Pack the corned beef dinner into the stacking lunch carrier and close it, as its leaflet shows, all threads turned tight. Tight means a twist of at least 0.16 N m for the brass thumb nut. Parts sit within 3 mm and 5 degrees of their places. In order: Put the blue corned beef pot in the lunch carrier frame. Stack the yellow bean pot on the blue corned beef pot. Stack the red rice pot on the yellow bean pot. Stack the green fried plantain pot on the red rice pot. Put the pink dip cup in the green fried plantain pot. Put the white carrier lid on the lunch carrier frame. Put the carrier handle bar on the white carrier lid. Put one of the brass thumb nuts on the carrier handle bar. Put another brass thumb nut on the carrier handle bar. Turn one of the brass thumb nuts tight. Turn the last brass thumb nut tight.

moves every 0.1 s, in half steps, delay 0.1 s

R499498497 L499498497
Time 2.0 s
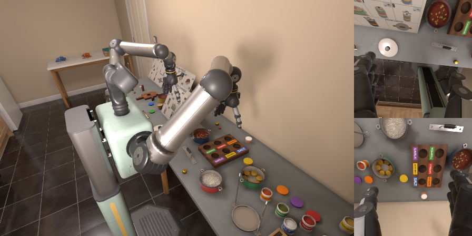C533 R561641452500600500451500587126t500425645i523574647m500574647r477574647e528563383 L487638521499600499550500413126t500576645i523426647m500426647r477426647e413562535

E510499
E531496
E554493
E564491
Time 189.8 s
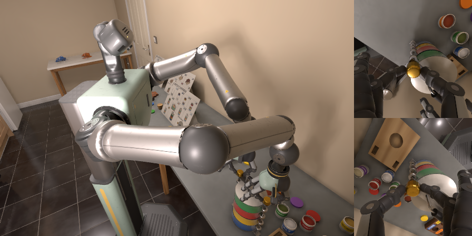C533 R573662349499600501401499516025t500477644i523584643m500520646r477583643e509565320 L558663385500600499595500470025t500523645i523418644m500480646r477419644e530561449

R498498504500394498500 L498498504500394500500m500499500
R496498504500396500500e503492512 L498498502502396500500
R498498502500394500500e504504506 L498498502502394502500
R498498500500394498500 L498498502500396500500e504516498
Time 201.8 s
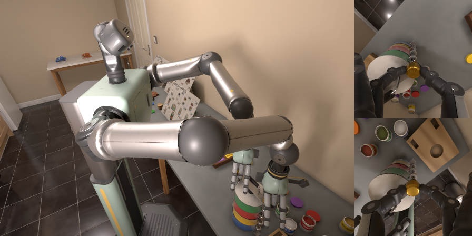C533 R573662350500600500469500405021t500479644i523596635m500518645r477595635e509564321 L558664385499600500546500589021t500521644i523408638m500482646r477405636e532566450

R498496502500580500500t500517494i500494504m500476490r500493504 L496498504500590498500t500485495m500522491r500505504e487474489
R498496502500582500500i500495503r500493504 L496498504500590500500t500486495i500501500m500521492r500504503
R498498502498582500500t500516494i500497502m500477490r500493504 L496498504500592500500m500520492
R498498502498580500500t500515495i500495503m500478491r500493504e506514502 L498498504500592500500t500487495m500519492
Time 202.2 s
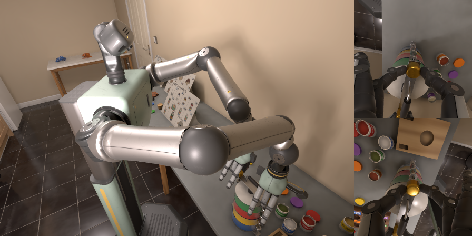C533 R573662350500600500424500435021t500480644i523589640m500518646r477587640e509567319 L558664385500600500588500547021t500521644i523414642m500482646r477410639e530562449

R498498504500582500500t500514495i500495503m500479492r500493504e504504504 L498498504500592500500t500487496m500518493
R498498504500564500500t500513495m500480492r500494503 L498498504498570500500t500488496m500517493
R498498502500530500500t500512496i500497501m500481493r500495502 L498498504498534500500m500517494
Ri500497501m500482493r500497501 Lt500488496m500516494
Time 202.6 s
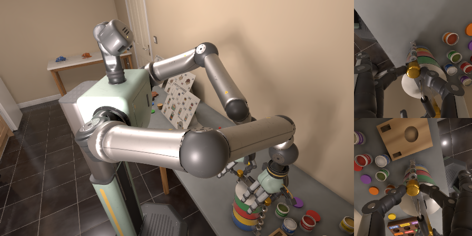C533 R573662350500600500402500480021t500480644i523585642m500518646r477580644e509569319 L558664385499600500600501491021t500521644i523416643m500482646r477410640e528557447

Rt500511496i500497501 Lt500489496
Ri500496502m500483494 Lm500515494
Rt500505498i500499501m500491497 Lt500494498i500498499m500508497
Rt500501500i500502499m500499500 Lt500499500i500499500m500501500
Rt500499500m500501500 Lt500501500m500499500
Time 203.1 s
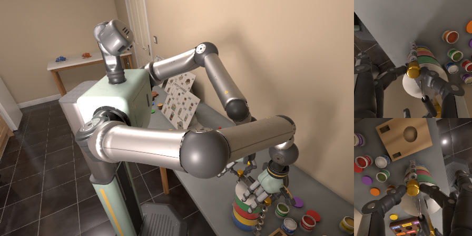C533 R573662350500600500402500481022t500479644i523581644m500519646r477577645e509569319 L558664385499600500599501490022t500522645i523416643m500482646r477410640e528557447

hold
Rt500499500 Lt500501500i500501500
Rt500499500m500501500 Lt500501500i500499500m500499500r500499499
Rt500497500m500502500 Lt500503500i500498499m500496500r500498498
Rm500503500 Lt500503500i500499500m500496500
Ri500502499r500503499 Li500496497r500495497
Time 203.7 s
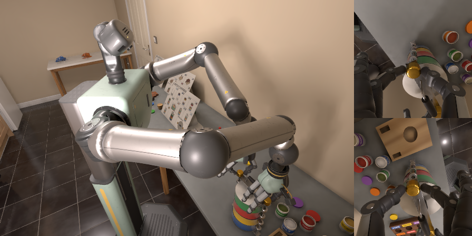C533 R573662350500600500402500481028t500476645i523583643m500522646r477577645e509569318 L558664385499600500599501490029t500525645i523414642m500478646r477412641e528557447

Ri500511494r500513493 Lt500501500i500491494r500495497
R496496504500480500500t500499500i500513491r500514492 L498498502500478500500r500489492
R496496502500446500500i500512492m500501500r500514492 L498498502500438500500i500490493r500493495
R498498502500422500500t500499500i500508493r500512492e503482516 L498498502500412500500r500495496e512524503
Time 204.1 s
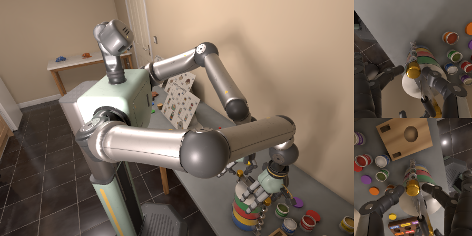C533 R573662350500600500405500470031t500475645i523594636m500524646r477589639e509568319 L558663385499600500600501503032t500526645i523406637m500476646r477406636e529559448

R500498502500414500500i500508493r500510492 L498498504500404500500i500496496r500495496
R498496502500414498500i500507494r500507494 L500498504500404500500i500496497
R498498502500414498500i500507494 L498498504500404500500i500496497r500494494
R498498502500416500500i500504496e503494510 L498500502500406502500r500496496
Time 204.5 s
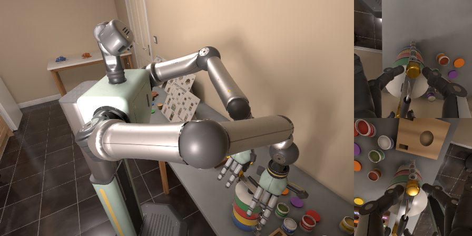C533 R573662350500600500443500418033t500474645i523600632m500524646r477601631e509563321 L558663385500600500573500569032t500526645i523403634m500476646r477401632e532564450

R498498502500414500500 L498500502500404502500i500496496r500497497
R498498502500434500500 L500498502500426500500i500496497r500498498
R498496504500470500500 L498498504500466500500
L496498504e497496492
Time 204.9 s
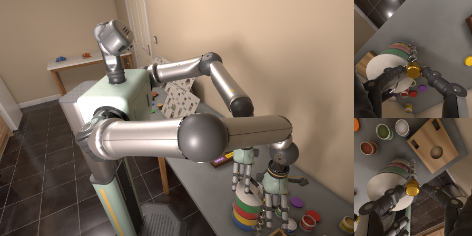C533 R573662350499600500493500400033t500474645i523602629m500524646r477602630e509561322 L558664385500600500521500598032t500526645i523399630m500476646r477401633e534569451

R498498502 Le497496492
Lr500497498
Rt500503500m500497500 Lt500497500m500503500r500495496
Rt500504500m500495500 Lt500495500m500504500
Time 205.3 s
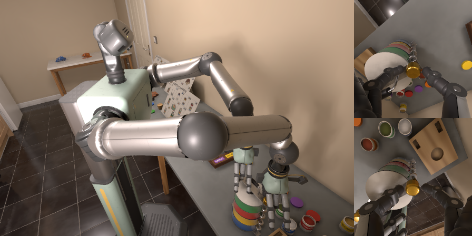C533 R573662350500600500493500400033t500474645i523602629m500524646r477602630e509561322 L558663385500600500520500598032t500526645i523398629m500476646r477401632e533568451

Rt500504500 Lt500495500m500504500
Rt500504500m500495500 Lt500495500m500504500
Rt500499500m500495500 Lt500495500m500504500
Rt500501500m500499500 Lt500489496i500502502m500517494r500501500
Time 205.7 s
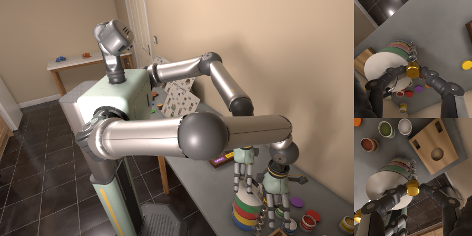C533 R573662350499600500493500400025t500477645i523602629m500520647r477602630e509561322 L558663385499600500520500598024t500521645i523398629m500480647r477399630e533568451

Rt500513496i500497503m500481493r500498502 Lt500478490i500506505m500533483r500503503
Rt500525489i500495504m500466481r500494505 Lt500469483m500544471r500506505
Rt500532483i500494505m500456471 Li500506505r500506505
Ri500494505r500494505 Lt500469483i500506505m500544472r500506505
